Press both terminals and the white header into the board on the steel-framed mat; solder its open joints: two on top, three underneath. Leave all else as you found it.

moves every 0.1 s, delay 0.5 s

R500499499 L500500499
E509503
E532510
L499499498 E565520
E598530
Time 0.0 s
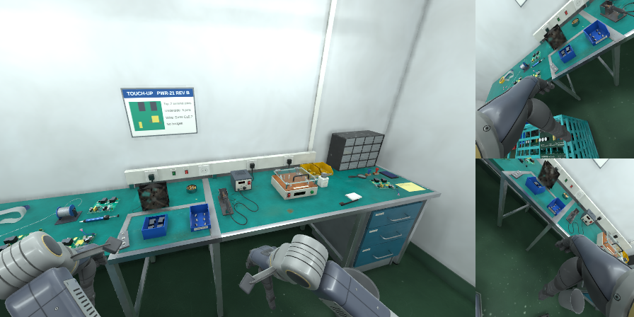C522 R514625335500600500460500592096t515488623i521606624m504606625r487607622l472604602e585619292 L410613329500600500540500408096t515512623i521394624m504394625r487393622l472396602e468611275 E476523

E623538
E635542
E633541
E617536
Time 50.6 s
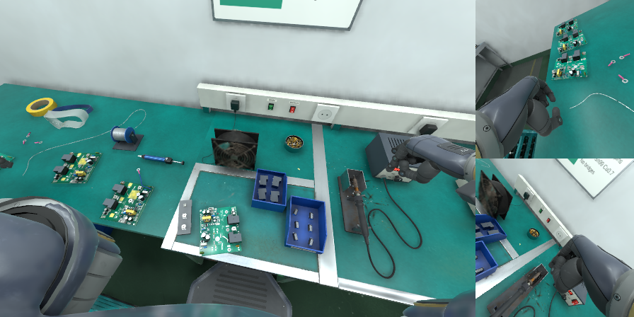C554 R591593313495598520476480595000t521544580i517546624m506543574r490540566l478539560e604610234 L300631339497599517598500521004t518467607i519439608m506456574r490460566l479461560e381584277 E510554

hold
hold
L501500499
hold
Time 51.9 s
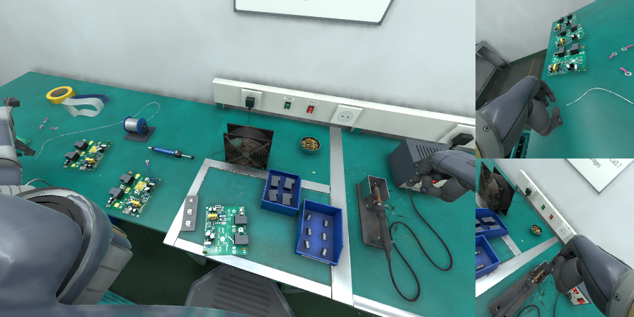C552 R600591299498598520488480597000t521544580i517546624m506543574r490540566l478539560e605609220 L315630363499598517600500508004t518467607i519439608m506456574r490460566l479461560e387583291 E518552

hold
hold
hold
L500502504502502500500
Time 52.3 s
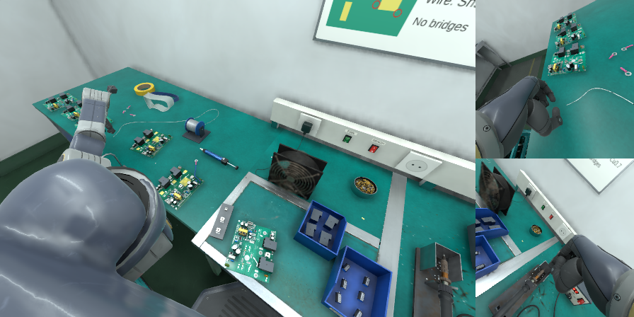C548 R615593265504598520517480596000t521544580i517546624m506543574r490540566l478539560e596611188 L361631410504598517598500478004t518467607i519439608m506456574r490460566l479461560e409585320 E535548

L500506509504505499500
L500509513505507499500
L499509514505507499500
L499508511504506499500
L500507508504504499500
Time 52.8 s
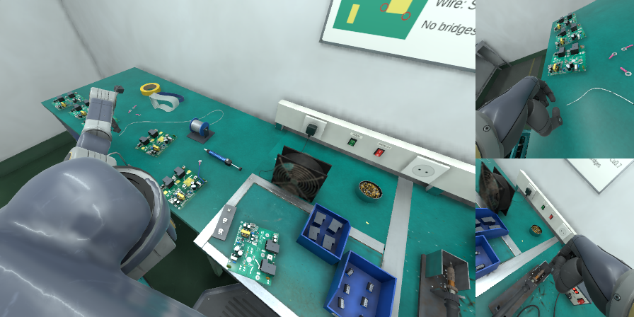C548 R615593264504598520518480596000t521544580i517546624m506543574r490540566l478539560e596611187 L362631412504598518597500476004t518467607i519439608m506456574r490460566l479461560e410585320 E535548

R500500498 L500507504
L500507501501501500500
L500504499
hold
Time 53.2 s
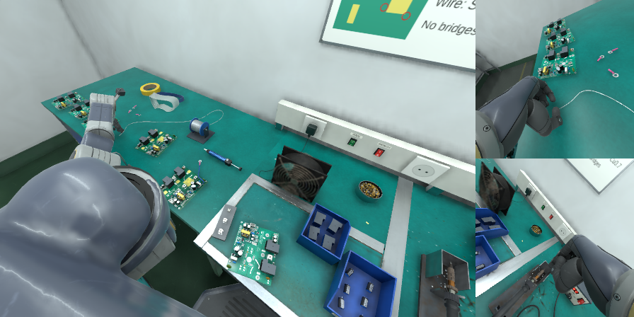C548 R615593264504598520518480596000t521544580i517546624m506543574r490540566l478539560e596611187 L362636418508597523594500467004t518467607i519439608m506456574r490460566l479461560e412584323 E535548

hold
hold
hold
hold
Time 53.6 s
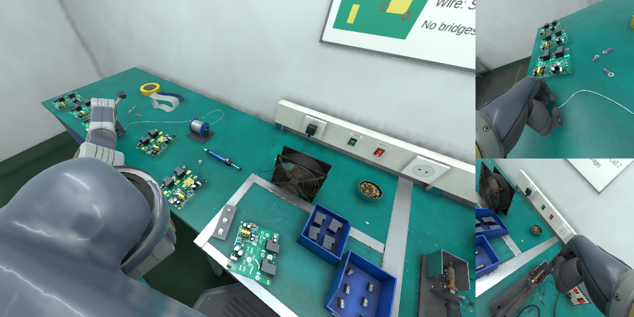C548 R615593264504598520518480596000t521544580i517546624m506543574r490540566l478539560e596611187 L362639419509596525594500465004t518467607i519439608m506456574r490460566l479461560e413585324 E535548

L501499499
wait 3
L500501499
L500504499
L500505500
L500505500
L500504499
L500504499500501500500
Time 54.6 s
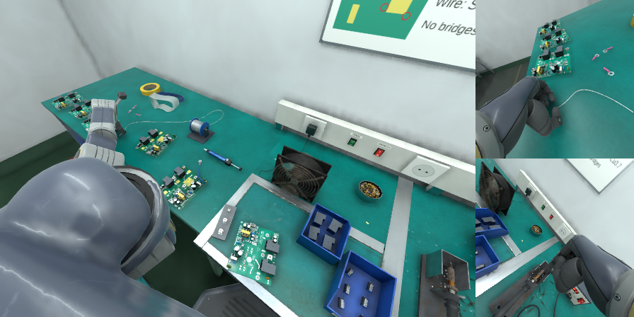C548 R615593264504598520518480596000t521544580i517546624m506543574r490540566l478539560e596611187 L362639419509596525594500465004t518467607i519439608m506456574r490460566l479461560e414585324 E535548

L500503498
hold
Li499500500
hold
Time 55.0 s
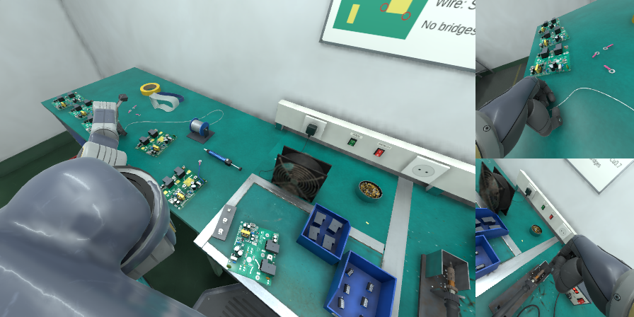C548 R615593264504598520518480596000t521544580i517546624m506543574r490540566l478539560e596611187 L362642419509596525594500465004t518467607i519439608m506456574r490460566l479461560e415585325 E535548

Lt499496500i500505500
hold
Li501505500
Lt500498500i501505500
Li500505500
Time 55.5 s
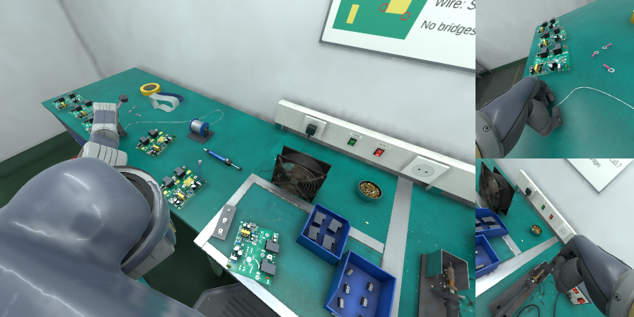C548 R615593264504598520518480596000t521544580i517546624m506543574r490540566l478539560e596611187 L362642420510596525593500464004t518467606i518439608m506456574r490460566l479461560e415585325 E535548

Lt500498500i500505500
Lt500498501
Lt500497501
Lt500496500i501505499
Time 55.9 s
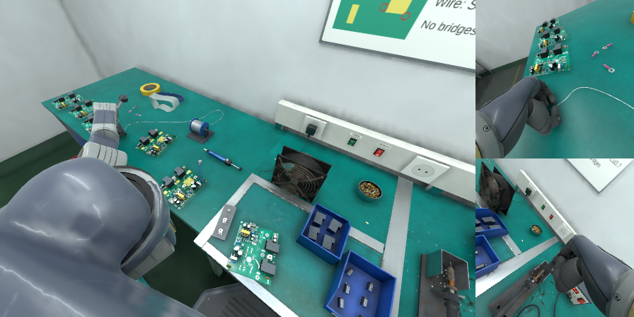C548 R615593264504598520518480596000t521544580i517546624m506543574r490540566l478539560e596611187 L362642419509596525593500464000t517464606i519444608m506457574r490460566l479461560e414585325 E535548

Lt500496500
Lt500496500
Lt500496500
Lt500500499i500501499
Lt500498498i500504497r500500499l500500499
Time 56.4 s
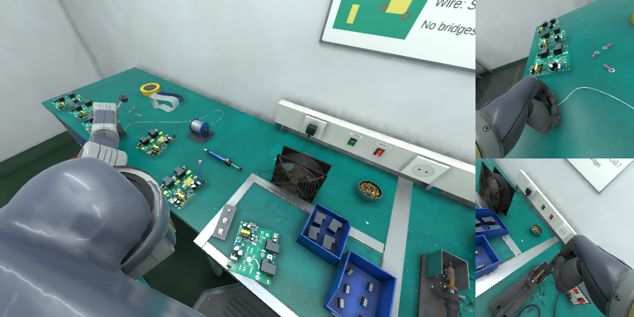C548 R615593264504598520518479596000t521544580i517546624m506543574r490540566l478539560e596611187 L362642420509596525593500464000t518461606i519448608m506457574r490460566l479461560e414585325 E535548

Lt501496497i501505496m500500497r500500497l501500497
hold
Lm500500497r500500497l501500497
Lt500496499m500500497r500500497l500500498
L500502499m500500497r500500497l500500498
Lm500500497r500500497l500500498
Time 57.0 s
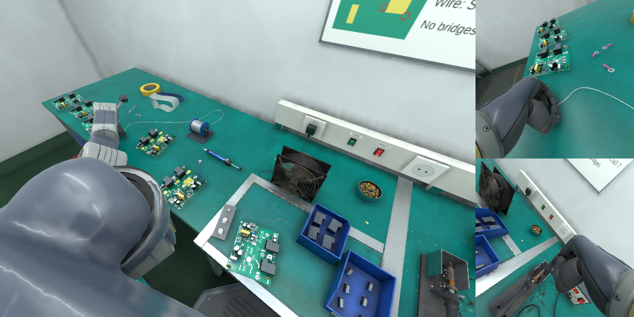C548 R615593264504598520518480596000t521544580i517546624m506543574r490540566l478539560e596611187 L362642419509596525593500464000t517461606i519450608m506457574r490460565l479461559e414585325 E535548

Lm500500497l500499498
Lm500500497r500499498
Lm500499498l500499499
Lr500499499l500499499
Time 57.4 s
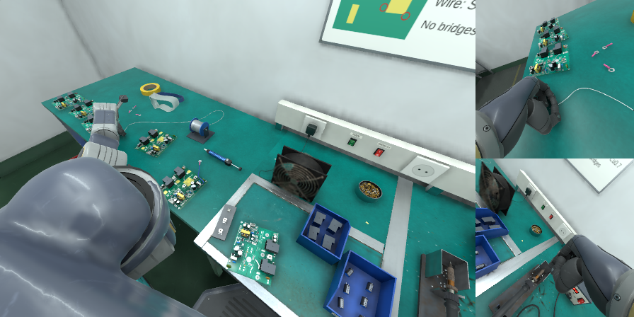C548 R615593264504598520518480596000t521544580i517546624m506543574r490540566l478539560e596611187 L362642419510596525593500464000t518460606i520450607m506456570r490460562l479461556e415585325 E535548

Lm500499499r500499499l500499499
hold
L500500498r499499499
L500497498
